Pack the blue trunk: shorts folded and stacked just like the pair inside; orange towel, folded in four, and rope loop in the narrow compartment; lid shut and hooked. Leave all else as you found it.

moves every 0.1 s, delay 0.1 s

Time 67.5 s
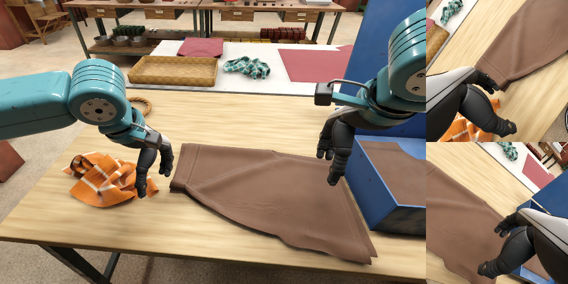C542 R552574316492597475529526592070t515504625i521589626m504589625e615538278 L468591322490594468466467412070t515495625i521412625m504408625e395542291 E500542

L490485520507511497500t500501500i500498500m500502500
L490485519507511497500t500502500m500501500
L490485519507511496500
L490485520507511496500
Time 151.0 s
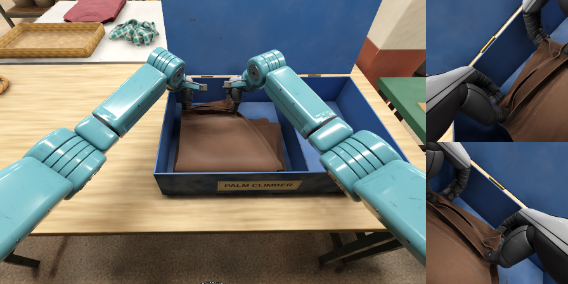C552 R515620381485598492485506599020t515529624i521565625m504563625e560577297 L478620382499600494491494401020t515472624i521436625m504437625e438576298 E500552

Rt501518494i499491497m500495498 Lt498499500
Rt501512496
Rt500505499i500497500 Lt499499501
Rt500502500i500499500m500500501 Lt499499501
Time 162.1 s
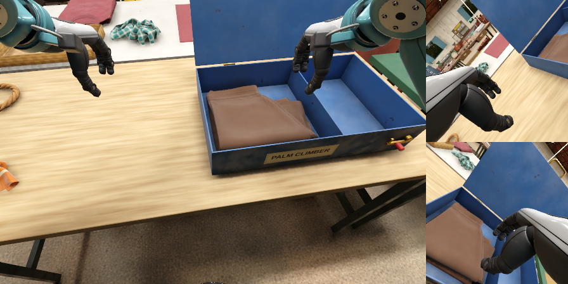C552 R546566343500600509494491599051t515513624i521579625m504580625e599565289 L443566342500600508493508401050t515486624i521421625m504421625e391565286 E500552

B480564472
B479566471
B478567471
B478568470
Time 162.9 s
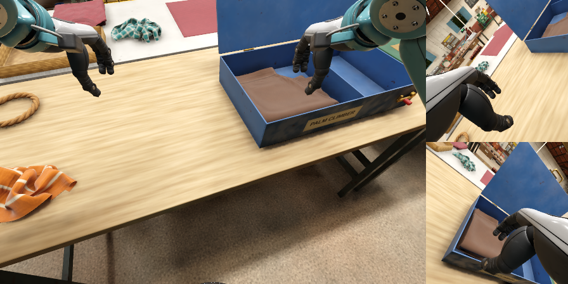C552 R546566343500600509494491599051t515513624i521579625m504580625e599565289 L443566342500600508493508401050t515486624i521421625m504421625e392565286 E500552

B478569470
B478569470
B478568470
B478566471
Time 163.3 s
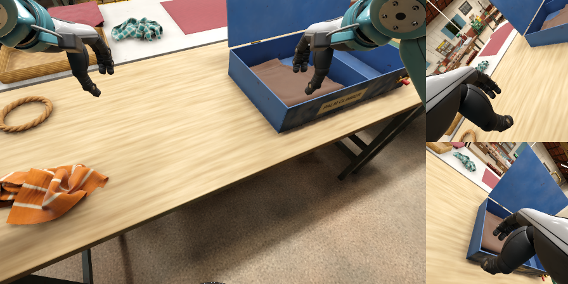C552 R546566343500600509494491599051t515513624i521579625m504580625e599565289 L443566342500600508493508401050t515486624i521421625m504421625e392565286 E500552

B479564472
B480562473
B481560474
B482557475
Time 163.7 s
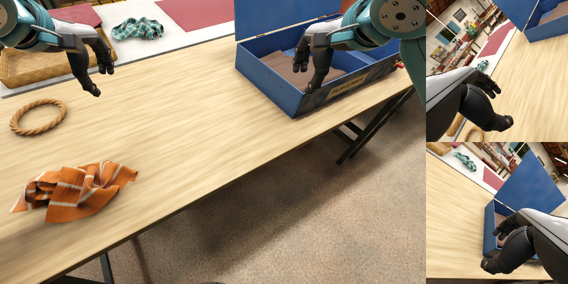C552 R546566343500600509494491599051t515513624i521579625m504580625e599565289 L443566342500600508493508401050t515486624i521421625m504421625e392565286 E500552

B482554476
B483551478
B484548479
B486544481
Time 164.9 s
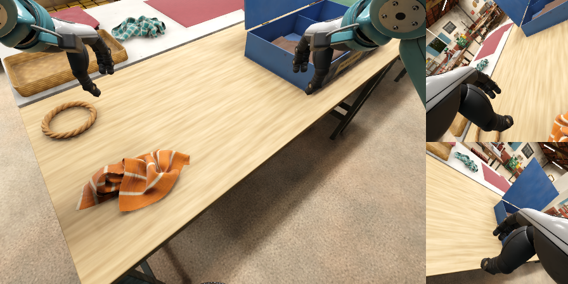C552 R546566343500600509494491599051t515513624i521579625m504580625e599565289 L443566342500600508493508401050t515486624i521421625m504421625e392565286 E500552

B498504498
hold
hold
hold
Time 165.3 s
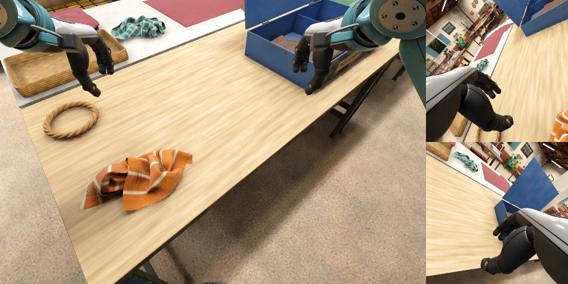C552 R546566343500600509494491599051t515513624i521579625m504580625e599565289 L443566342500600508493508401050t515486624i521421625m504421625e392565286 E500552

hold
hold
hold
B499501501
B493506503
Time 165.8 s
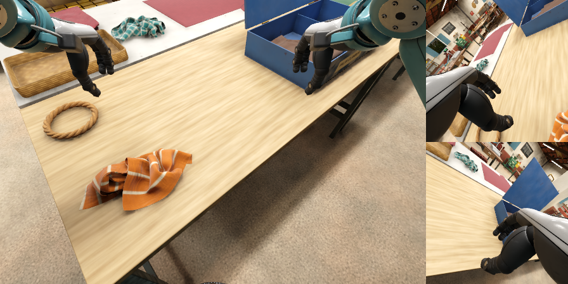C552 R546566343500600509494491599051t515513624i521579625m504580625e599565289 L443566342500600508493508401050t515486624i521421625m504421625e392565286 E500552

B484515507
B474525512
B466533516
B460538519
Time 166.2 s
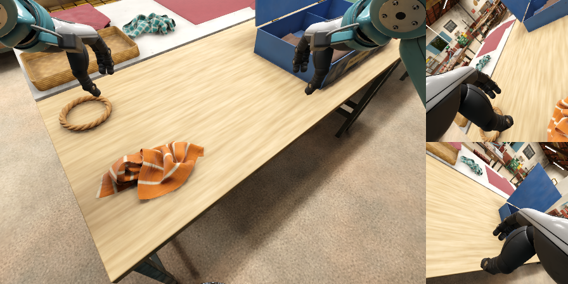C552 R546566343500600509494491599051t515513624i521579625m504580625e601565290 L443566342500600508493508401050t515486624i521421625m504421625e394565288 E500552

B457541520
B456542520
B458540520
B462536518
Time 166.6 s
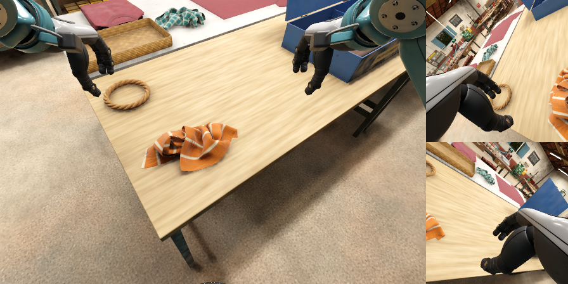C552 R546566343500600509494491599051t515513624i521579625m504580625e602565291 L443566342500600508493508401050t515486624i521421625m504421625e395565289 E500552

B468530515
B477522511
B486513507
hold
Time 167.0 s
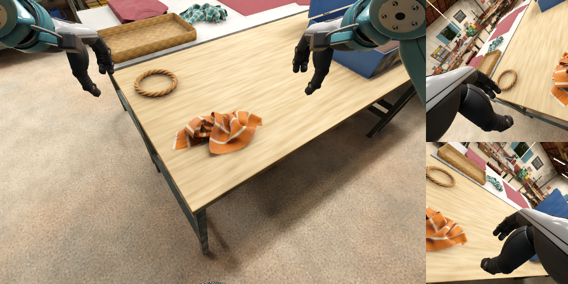C552 R547566343500600509494491599051t515513624i521579625m504580625e601565290 L443566342500600509493509401050t515486624i521421625m504421625e393565287 E500552

hold
hold
hold
hold
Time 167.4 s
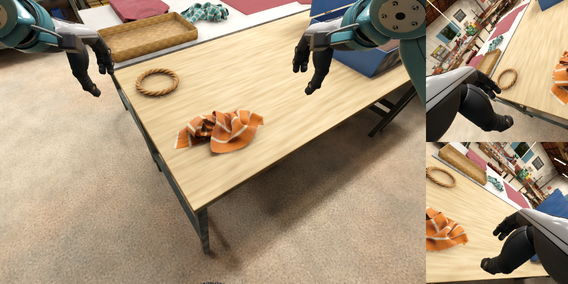C552 R546566343500600509494491599051t515513624i521579625m504580625e599565289 L443566342500600508493508401050t515486624i521421625m504421625e391565285 E500552

hold
hold
R496502499500501500500t500504500i500496500m500496500
R491504497501502501500t500505500i500495500m500495500e500498501
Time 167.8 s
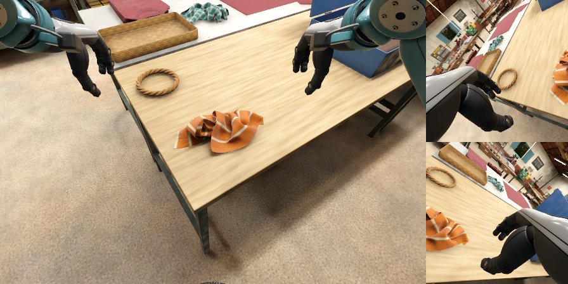C552 R546566343500600509494491599051t515514624i521579625m504579625e599565289 L443566342500600508493508401050t515486624i521421625m504421625e392565286 E500552

R485507495501502501500i500496500e500496502
R481510493501503502500t501508499i500495499e499495503
R476513492502504502500t500501500i500499500e497494504
R474515492502505502500t500503500i500497500m500498500e495494506
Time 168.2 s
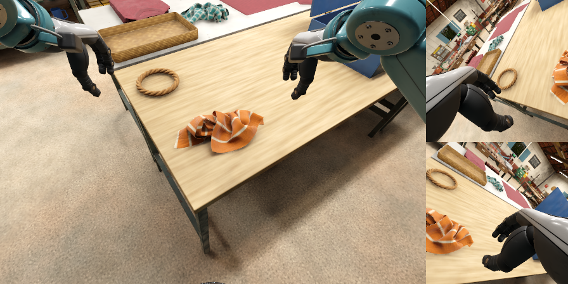C552 R539569341499599511499489599038t515521624i521573625m504575625e598564290 L443566342500600508493508401050t515486624i521421625m504421625e392565286 E500552

R474516493502505503500t500498501i500502500m500500501e490500506
R475518494502505503500m500501500
R476519494502505503500i500502500m500501500
R477519495502505503500t500499500
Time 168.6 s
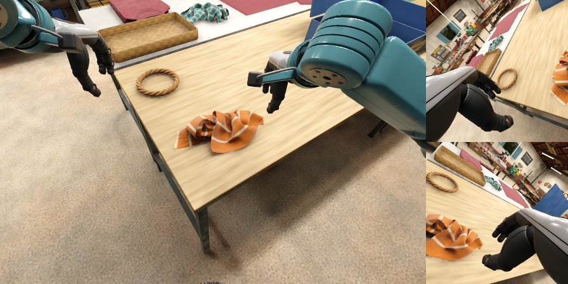C552 R529577338496599514506486599040t515519624i521574625m504575625e594564293 L443566342500600508493508401050t515486624i521421625m504421625e392565286 E500552

R478519496502505502500
R479521497502505502500
R480521498502505502500
R481522499502505502500
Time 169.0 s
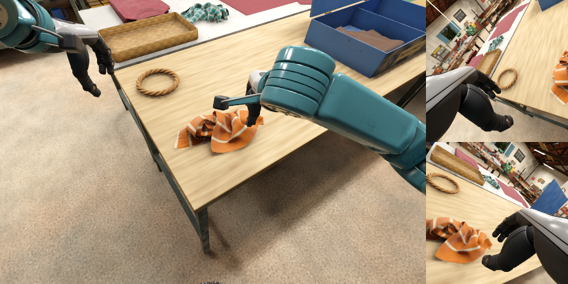C552 R519585337494598517514484598041t515519624i521575625m504575625e586570294 L443566342500600508493508401050t515486624i521421625m504421625e392565286 E500552

R482522500503505502500
R481524501503505501500
R481524503502505501500e481510500
R481526503502506500500e481510500
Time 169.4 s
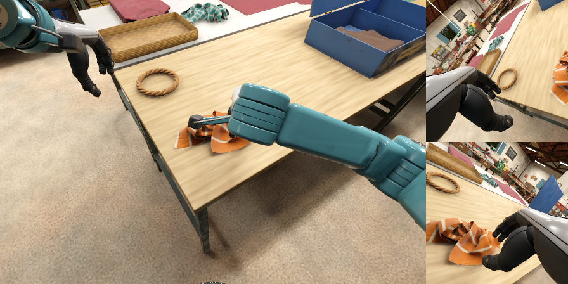C552 R511595337493597521522480596041t515519624i521575625m504575625e579576294 L443566342500600508493508401050t515486624i521421625m504421625e392565286 E500552

R482527503502506500500e481511498
R483527503503505501500e482512496
R487527504503505501500
R490528504502505501500
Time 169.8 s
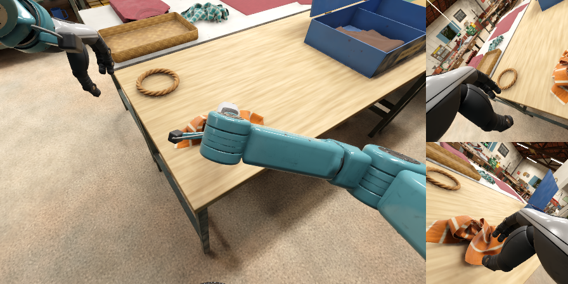C552 R504606339495597525530478593041t515519624i521575625m504575625e571581293 L443566342500600508493508401050t515486624i521421625m504421625e392565286 E500552

R494529503501504500500
R496529502501502500500
R499527502501501500500
R501523502e501506496
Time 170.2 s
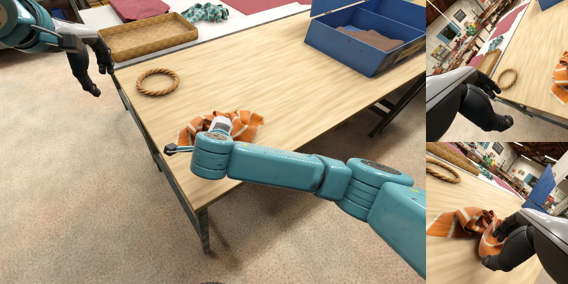C552 R502618341496596527534476591041t515519624i521575625m504575625e567586290 L443566342500600508493508401050t515486624i521421625m504421625e392565286 E500552

R501518502e502503497
R502512502e502502498
R501506501
R501503500
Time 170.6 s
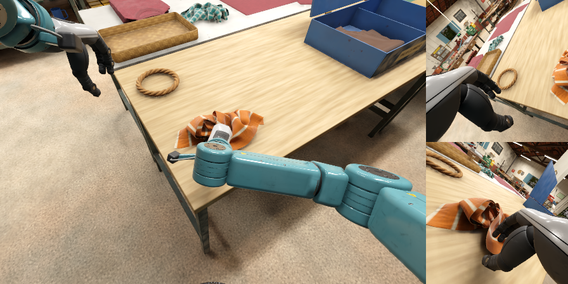C552 R502625341496596527535476591041t515519624i521575625m504575625e567588288 L443566342500600508493508401050t515486624i521421625m504421625e392565286 E500552

hold
hold
hold
R501500502t500505500i500495500m500495500
R501501503
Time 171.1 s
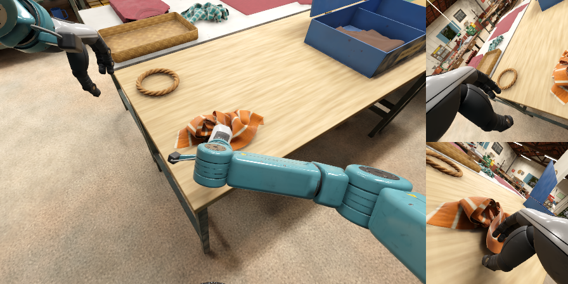C552 R502625341496596527535476591041t515519624i521575625m504575625e567588288 L443566342500600508493508401050t515486624i521421625m504421625e392565286 E500552

R501501504t500505500i500495500m500495500
R501501503t500504500i500495500m500495500
R501501503t500504500i500495500m500495500
R502502504t500504500i500495500m500495500
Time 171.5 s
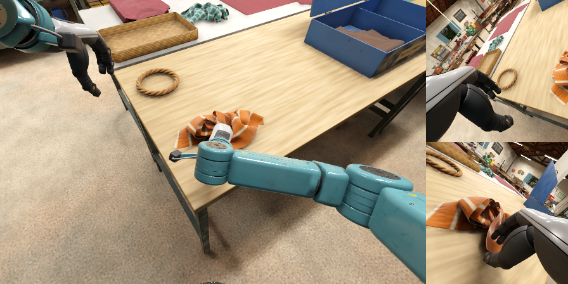C552 R503625343496596527535476591028t515525624i521568625m504568625e567588288 L443566342500600508493508401050t515486624i521421625m504421625e392565286 E500552

R502501504t500504500i500495500m500495500
R502501504t500504500i500495500m500495500
R501501503t500505500i500495500m500495500
R501502503t500505500i500495500m500495500
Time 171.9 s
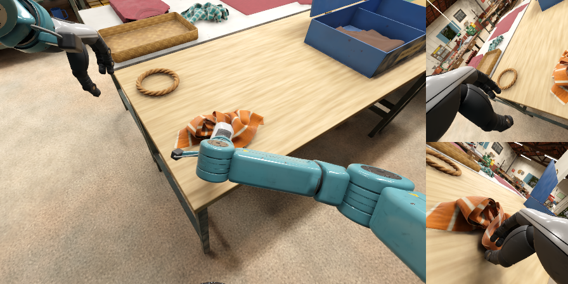C552 R504626344496596527535476591017t516529624i521561625m504561625e568588288 L443566342500600508493508401050t515486624i521421625m504421625e392565286 E500552

R501502504t500505500i500495500m500495500
R501501504t500505500i500495500m500495500
R501500502t499505500i500495500m500495500
Rt499505500i500494500m500494500
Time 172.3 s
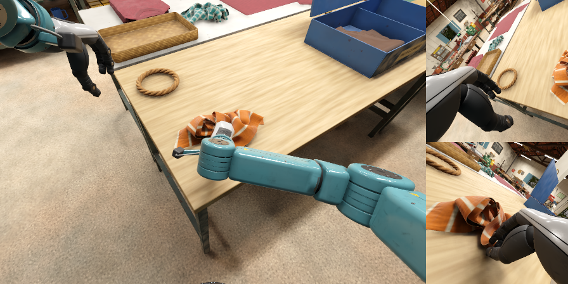C552 R504627346496596527535476591005t516535625i521555626m504555626e568588288 L443566342500600508493508401050t515486624i521421625m504421625e392565286 E500552

Rt500505500i500494500m500494500
Rt500505500i500494499m500494500
Rt500507499i500494498
Rt500506499i500496499m500498499
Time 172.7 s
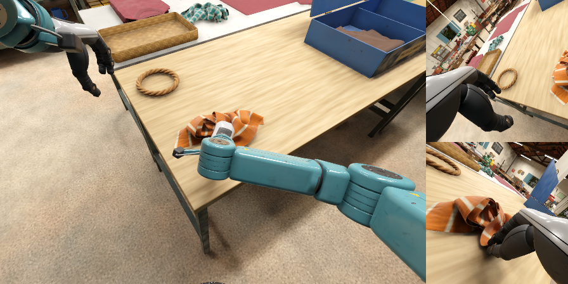C552 R504626346496596527535476591000t515538626i522551626m504549627e568588288 L443566342500600508493508401050t515486624i521421625m504421625e392565286 E500552

Rt502520493i498487495m501493496
Rt505534483i497477488m501488492
Rt507544474i496471483m501484490
hold
Rt507541475m500485491
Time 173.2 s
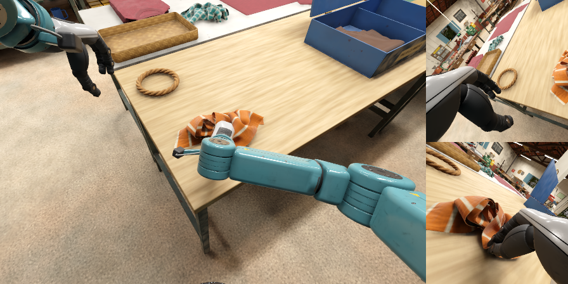C552 R504626346496596527535476591000t514541625i521546624m505548626e568588288 L443566342500600508493508401050t515486624i521421625m504421625e392565286 E500552

Ri496475485
hold
Rm502484490
Rt509537478
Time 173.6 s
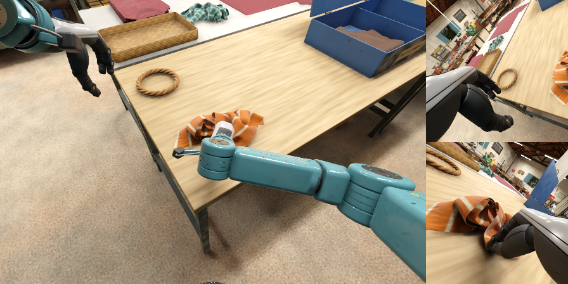C552 R504627346496596527535476591000t512546623i521545624m503549626e568588288 L443566342500600508493508401050t515486624i521421625m504421625e392565286 E500552

hold
R500498501
R500495501500499500500
R501490502499498501500
R502485503499498501500
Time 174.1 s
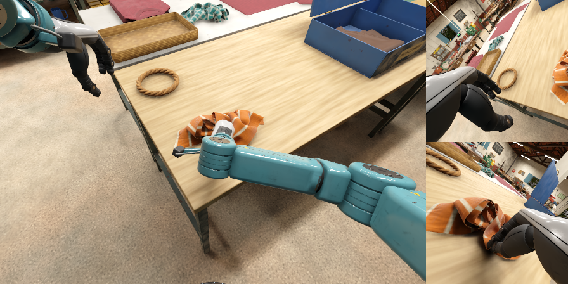C552 R504625346495596527534476591000t512546623i521545624m503549626e568587289 L443566342500600508493508401050t515486624i521421625m504421625e392565286 E500552

R503480505499498501500
R504478506498497500500e508487508
R506477507498496500500
R507476508499495500500
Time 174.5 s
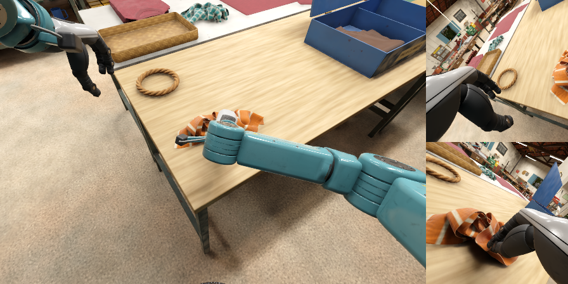C552 R506617348494597525530478593000t512546623i521545624m503549626e571584291 L443566342500600508493508401050t515486624i521421625m504421625e392565286 E500552

R507477508499493501500
R509478509498491501500
R510479511499490500500
R512479512499490500500
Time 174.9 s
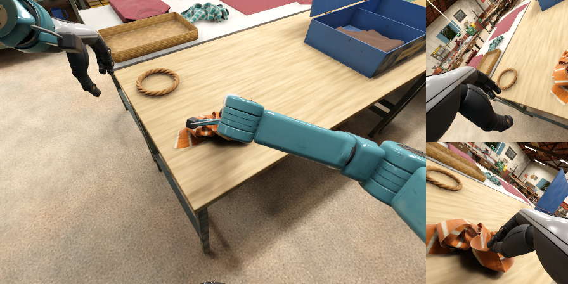C552 R509607352490597522520480596000t511547623i521545624m503549626e576579293 L443566342500600508493508401050t515486624i521421625m504421625e392565286 E500552

R513479512499490500500
R513480512499490501500e519483502
R514481512499490501500
R515483512499490500500
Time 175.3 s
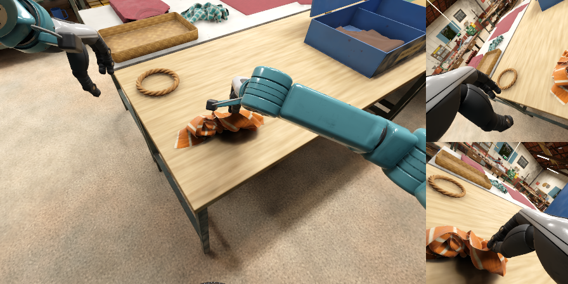C552 R514599356487597519506482598000t511547623i521545624m503549626e584572294 L443566342500600508493508401050t515486624i521421625m504421625e392565286 E500552

R515484511499490500500
R515484510500490500500
R515485509500490500500
R516486509500489500500
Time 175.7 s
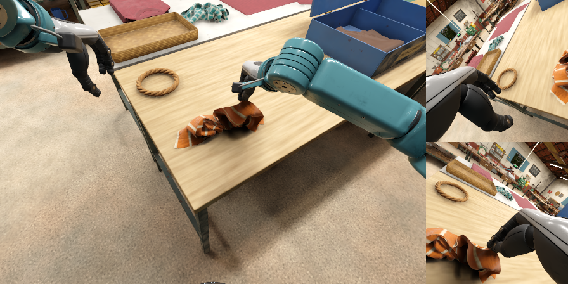C552 R520592361485597516491482598000t511548622i522546624m503549626e591567293 L443566342500600508493508401050t515486624i521421625m504421625e392565286 E500552

R517487510500489500500
R517487509500489500500
R517488508500490501500
R516489507500491501500
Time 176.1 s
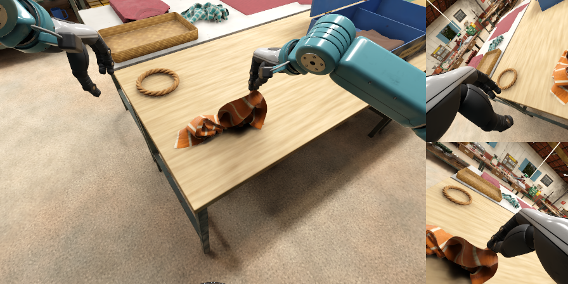C552 R527586364482598513476482595000t511548622i522546624m503550626e597562291 L443566342500600508493508401050t515486624i521421625m504421625e392565286 E500552

R513493506500493500500
R510494504500495500500
R505497502500497500500
R503499501
